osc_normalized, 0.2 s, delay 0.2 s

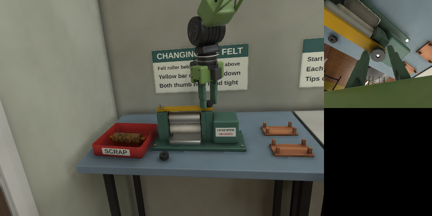R 917 65 139, 0 0 -100, 34 -94 0, 44. Base. Camera 246 452 411, 90 -30 -33, -34 -93 -9

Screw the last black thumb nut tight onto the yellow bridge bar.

[-0.003, 0.006, 0.094, -0.001, -0.001, 0.018, 0.16, 0.000, 0.000, 0.000]
